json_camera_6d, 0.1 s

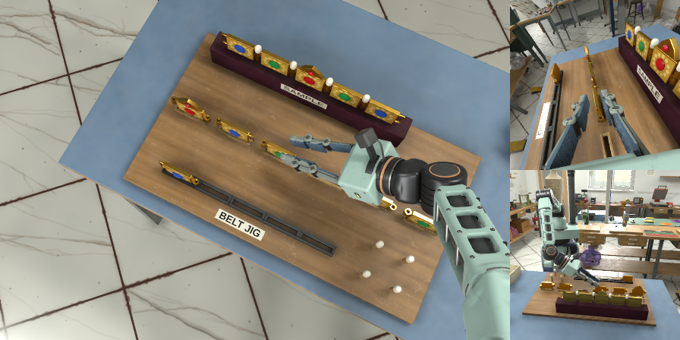R 78 -34 985, -75 -23 63, 46 -86 23, 26. Base. Camera 1039, 0 -26 -97
{"arm": {"position": [0.078, -0.034, 0.985], "rotation": [-0.487, -0.457, -0.744, 0.456, -0.860, 0.230], "gripper": 0.026}, "base": [0.000, 0.000, 0.000]}

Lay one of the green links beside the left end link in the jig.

{"arm": {"position": [0.078, -0.028, 1.006], "rotation": [-0.485, -0.459, -0.745, 0.459, -0.858, 0.230], "gripper": 0.026}, "base": [0.000, 0.000, 0.000]}
